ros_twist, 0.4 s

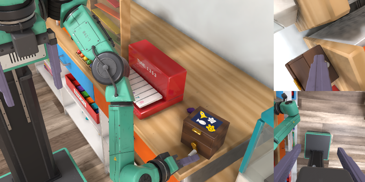R 416 6 409, 0 0 -100, 0 -100 0, 80. L 503 387 29, -4 94 -34, -36 -33 -87, 0. Camera 874 -74 766, -64 43 -64, 55 83 1

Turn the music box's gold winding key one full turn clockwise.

right_twist: {linear: {x: 0.000, y: 0.000, z: 0.000}, angular: {x: 0.00, y: 0.00, z: 0.00}}
right_gripper: {position: 0.080}
left_twist: {linear: {x: -0.013, y: -0.005, z: -0.013}, angular: {x: 0.00, y: 0.00, z: 0.00}}
left_gripper: {position: 0.000}
